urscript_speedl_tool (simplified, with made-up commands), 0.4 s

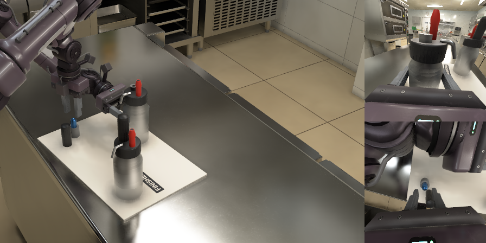R -302 917 1389, 0 100 -1, 85 0 -53, 34. L -108 914 1383, 77 14 -62, -63 0 -78, 76. Base. Camera 1890, 2 56 83, 100 -4 0

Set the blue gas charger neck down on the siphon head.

right: speedl(in_tool([0.001, -0.001, 0.041, 0.00, 0.00, 0.00]), a=5)
right: rq_move(177)
left: speedl(in_tool([0.000, 0.000, 0.000, 0.00, 0.00, 0.00]), a=5)
left: rq_move(100)
set_base([0.000, 0.000, 0.000])
